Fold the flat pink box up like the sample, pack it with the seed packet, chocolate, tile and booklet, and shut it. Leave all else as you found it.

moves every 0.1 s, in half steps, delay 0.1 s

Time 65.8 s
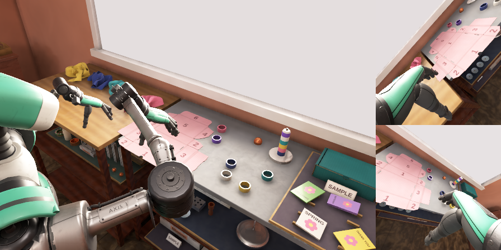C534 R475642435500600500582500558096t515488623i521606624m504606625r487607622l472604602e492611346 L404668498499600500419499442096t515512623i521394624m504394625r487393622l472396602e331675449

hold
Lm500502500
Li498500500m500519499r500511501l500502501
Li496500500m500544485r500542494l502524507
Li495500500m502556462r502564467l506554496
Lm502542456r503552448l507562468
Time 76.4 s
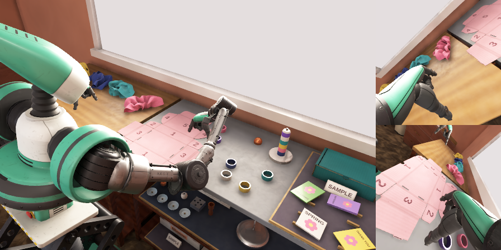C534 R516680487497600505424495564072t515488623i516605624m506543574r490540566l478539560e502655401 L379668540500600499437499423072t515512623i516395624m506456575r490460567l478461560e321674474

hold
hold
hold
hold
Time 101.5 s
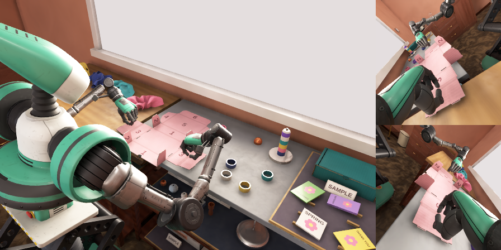C534 R504692466487598511424483562002t517534607i518559608m506544572r490540564l479539558e497670376 L430693526513598489423517562003t517466607i518441608m506457573r490460565l479461558e350672494

R510498490 L486498508t501502499m500500501r500500501l500500501
R513500489t500494499i499506500 L485500510t500506499i499494500
R516502488t500494500i499506500m500500501 L484502512t500506500
R517504486 L483504514
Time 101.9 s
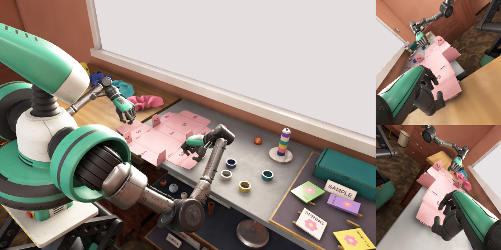C534 R506692464487598511424483562011t517528606i518565608m506544574r490540566l478539560e498670375 L427693529513599489423517562011t518472607i517434608m506457574r490460566l479461560e349671495

R515504485 L483506514t500502500
R514512487t499497500i499503500 L484512512t499503499i499497500
R513518489 L488518509i500497500
R507520495t499494500i499505500 L493520505t499505500i499494500
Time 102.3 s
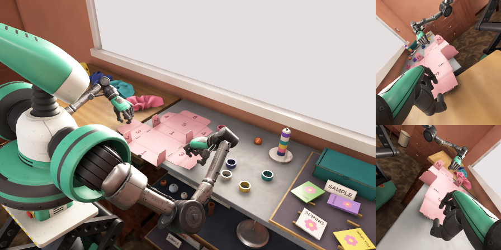C534 R510694461487598511424483562018t517524607i517570608m506544574r490540566l478539560e498670373 L424695531513598489423517562018t517476606i517430608m506457574r490460566l479461560e347671495

R500518500 L500518500
R496516503t500497500 L504516497t500503500
R494514503i500501500 L505514496
R489508508 L509508491
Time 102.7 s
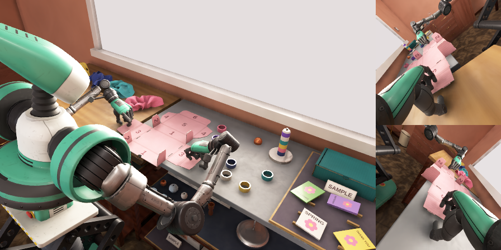C534 R510698461487598511424483562024t516519607i516574608m506544574r490540566l478539560e497671373 L424698531513599489423517562024t517480606i516425608m506457574r490460566l479461560e348671494

R484504512 L514504487
R484504512 L516504488
R488502509 L512504491
R491502509 L511502492
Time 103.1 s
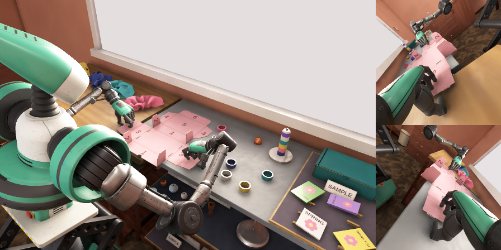C534 R507698463487599511424483562024t516519606i516574608m506544574r490540566l478539560e497671374 L426699529513599489423517562025t516480606i516425608m506457574r490460566l479461560e348672493

R492500507 L509500491
R492490507503500506500 L508492493496500495500t500501501
R492480507508500511500 L508480493492500489500
R492472507512500516500 L509472491488500484500
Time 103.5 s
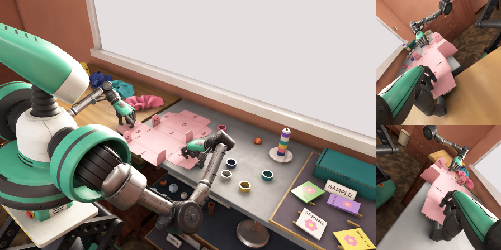C534 R506697465485598512424480562025t517519607i516574608m506544574r490540566l478539560e496672375 L428698528515598488424519562026t517482607i516425608m506457574r490460566l479461560e349673493

R493472505514500517500 L506472494486500483500t500499500
R496482503510500510500 L503484495490500490500
R497494501 L501494498496500495500
Lt500499499
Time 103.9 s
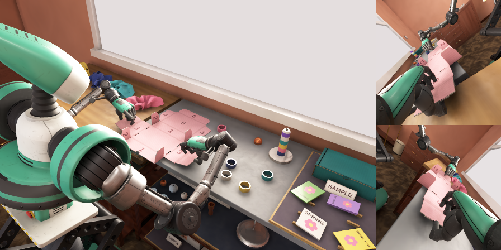C534 R504693466476595520426469560025t517519607i516574608m506544574r490540566l478539560e495672375 L429693527524595481426531560025t516481607i516425608m506457574r490460566l479461560e350673492

hold
Ri500497500 L502500501503500502500
R506500497498502499500t500502499i500498499 L505504503509502512500
R511500492497502498500t500506498i501495498m500500498r500500498l500500498 L509510505519504524500
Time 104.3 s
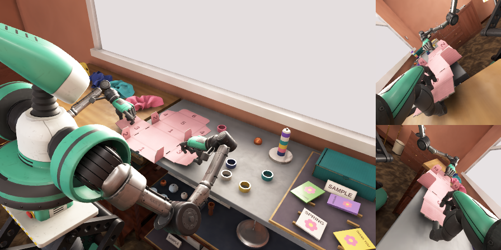C534 R504693466477595520426470560024t517519607i517572608m506544574r490540566l478539560e495672375 L430694527521596483425527561025t517481606i516425608m506457574r490460566l479461560e350673493

R508500493497502496500t501511498i502491497m500500497r500500497l501500497 L507510504525502530500
R501502498497502496500t501512497i502489496m500500497 L504510500525500530500
R496502503497500496500t501510498i501491498m500500497r500500497l501501497 L503508499525500530500
R496500503497500496500t500494502i499504503m500500503r500500503l500500502 L501510498525500530500
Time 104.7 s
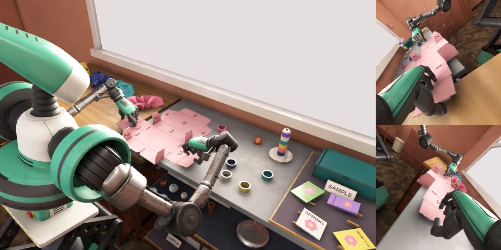C534 R505693465479596518426472562008t517530604i519563604m506544571r490540563l479539557e496672374 L430696528502600498423503564025t517481606i516425608m506457574r490460566l479461560e352670496

R496500503497500496500t499493503i498508504m500500502r500500502l500500502 L501508498522500526500
R497502501496500495500 L501508498519500524500t501500500i500501500
R496500503t500498501m500500501r500500501l500500501 L501506498518500521500
R495498504497500496500i500501500l500500501 L500508500515500518500
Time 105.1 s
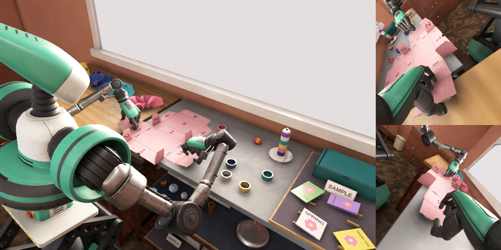C534 R505693465482597516425476562016t517525606i517569608m506544573r490540565l479539559e496672375 L429698529484598513425479563025t517481606i516425607m506457574r490460566l479461560e354667499

R493498505497500496500 L497506501509500512500
R492498507496500495500
R491494509496500495500
R490486510494500494500 L497508501
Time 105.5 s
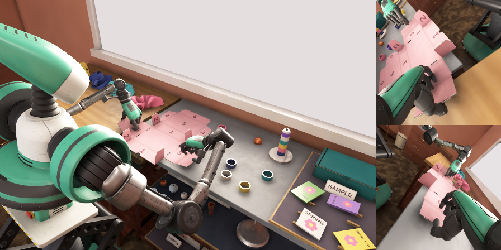C534 R504693466484598513425479563017t517525607i517570608m506543574r490540566l479539559e497671376 L429697529478596518426471561024t517481607i517426606m506457574r490460566l479461560e355667499

R487480511494500494500 Lt499500500i499499503
R486478513496500495500
R483480514497500496500
R481482517497500496500 Lt499499499
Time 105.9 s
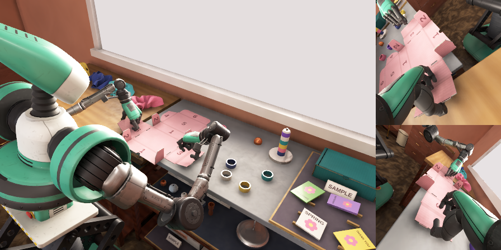C534 R501689468488599510424484563017t517525607i517570608m506543574r490540566l479539559e498670378 L429697529478596518426472561025t517481607i517426607m506457574r490460566l479461560e355667499

R479484521497500496500 Li499498503
R478488520497500496500
R484494512
R494496506 Lt500499499i499497503
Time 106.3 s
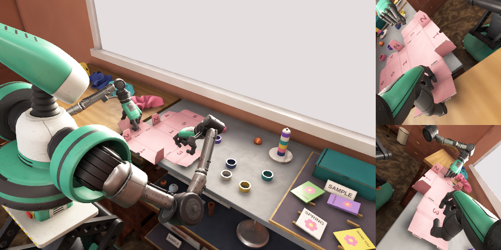C534 R497687472491599508424487564017t517525607i517570608m506543574r490540566l479539559e498670381 L429697529479596518426472561024t517481607i516426607m506457574r490460566l479461560e355667499

hold
hold
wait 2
Li499496503
R501502503 Lt500499499
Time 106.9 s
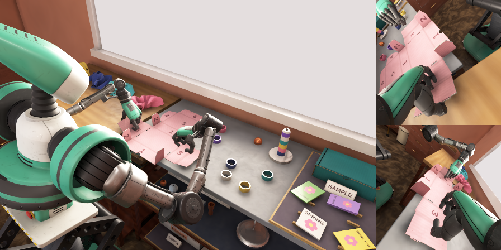C534 R497686472491599509424487564017t517525607i517570608m506543574r490540566l479539559e498670382 L429697529479596518426472561024t517481606i516426608m506457574r490460566l479461560e355667499

Lt501500499
hold
Lt501500499
Lt501500499
R512502491t499494500i499505500 Lt502500499
R531504476503502504500 Lt502500499
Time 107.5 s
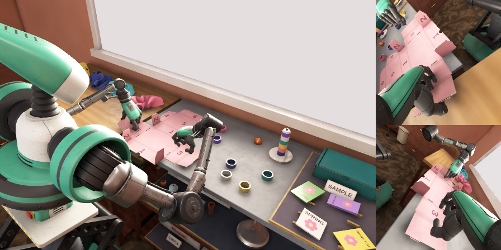C534 R497687472491599509424487564017t517525607i517570608m506543574r490540566l479539559e498670381 L429697529479596518426472562024t518480606i516426608m506457574r490460566l479461560e355667499

R546514466505502507500 Lt502500499i499496502
R545528463507502508500t500499500
R534540471505500507500
R520542484504500505500 Lt501501500i499495503
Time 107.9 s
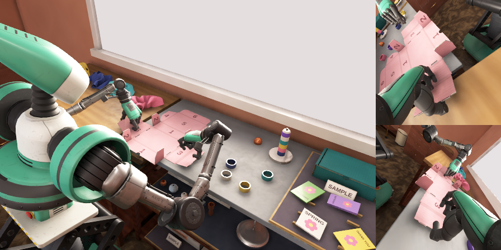C534 R505690465486598513425481564025t516519607i516575608m506543574r490540566l479539559e497670375 L429697529479596518426472562024t520480605i516426607m506457574r490460566l479461560e355667499

R507536495
R499530502
R492520510 Lt501501500
R484510516498500499500
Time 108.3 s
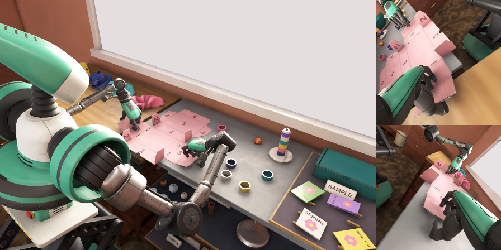C534 R506698464485598514426479564024t517520607i516575608m506543574r490540566l479539559e496672374 L429697529479596518426472562025t520481606i516426607m506457574r490460566l479461560e355667499

R478504520496500495500
R474504522493500492500
R478502520487500486500
R481500517479500479500
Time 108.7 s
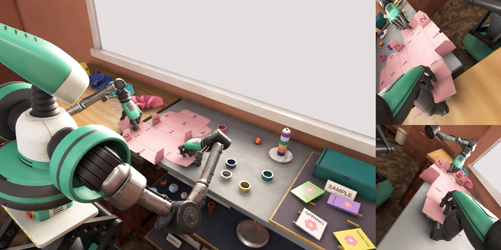C534 R502698468489599510425485564024t516520606i516575608m506543574r490540566l479539559e496672377 L429697529478596518426472561025t521481606i516426608m506457574r490460566l479461560e355667499

R489498512476500473500t500499500
R491494509475500470500
R494496506475500470500
R495498504475500470500
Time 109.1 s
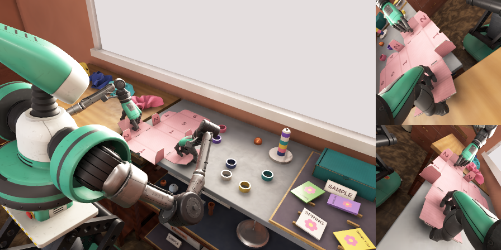C534 R501698469511599491425514564025t516518607i517574607m506543574r490540566l479539559e499668383 L429697529478596518426472561025t521481606i516426608m506457574r490460566l479461560e355667499

R498502503481500476500t500501499 Lt499499500
R499504502489500487500
Ri499502502
Rt500501499i499503503
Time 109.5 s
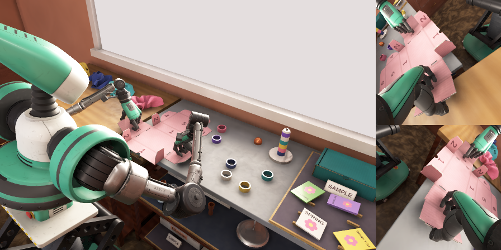C534 R501697469521596483427527563025t517518607i517573606m506543574r490540566l479539559e499666386 L429697529479596518426472561025t520481606i516425608m506457574r490460566l479461560e355667499

hold
R503504499501500503500t500503500i500501502 L499510502498500499500t498499500i500499501
R503504499505500507500t500505499i501497500m500500499r500500499l500500499 L500508504492502493500t497495499i501505499m500500499r500500499l500500499
R503502499509500512500t500510498i501492498m500500497r500500497l500500497 L502504508489502487500t498490498i502510497m500500497r500500497l501500497
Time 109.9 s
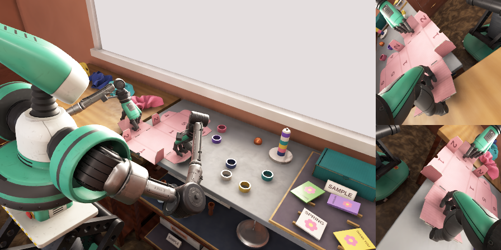C534 R501697469519597484426525563024t517519607i517573607m506543574r490540566l479539559e499667385 L429697529480596517426474562025t519481606i516426608m506457574r490460566l479461560e354667499

R503498499512500516500t501513496i502488496l501500497 L504498509488502484500t499487497i502513496
R501494498515500518500m500500497r500500497 L502492505486500481500t500489497m500500497r500500497
R498492499521500523500t501511497i501493498m500500497r500500497l501501498 L501490503480500475500t501489497i501507498m500500497r500500497l501500497
R498490499524500527500t501508499i500497501m500500497l501501498 L499490502476500473500t500492498i500503500m500500497r500500497
